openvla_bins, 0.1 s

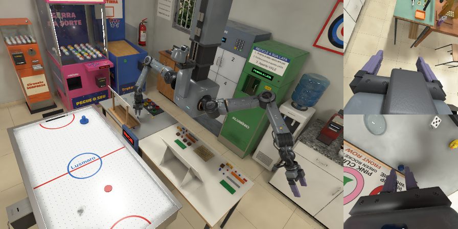R -353 -9 2053, -13 79 60, 99 15 2, 25. L 698 405 1068, 38 92 4, -73 33 -60, 94. Base. Camera 1322, 13 -79 -60

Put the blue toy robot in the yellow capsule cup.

128 128 128 128 128 128 67 128 128 128 128 128 128 255 128 128 128
